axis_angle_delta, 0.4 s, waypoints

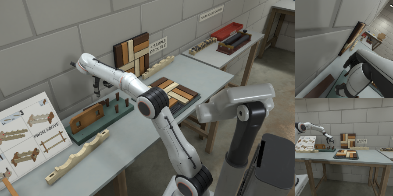R 719 -295 982, 11 -2 -99, -4 -100 2, 49, tips 22 18 177, 21 115 178, 8 62 105, -14 57 94, -30 56 85. Base. Camera -48 575 1787, 38 -69 -61, -88 -48 -1

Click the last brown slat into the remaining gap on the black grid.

position: 5.2 5.6 -5.2; rotation: 0.01 -0.49 0.87 4.6; thumb: 0.0 0.0 0.0; middle: 0.0 0.0 0.0; little: 0.0 0.0 0.0
base: 0.0 0.0 0.0
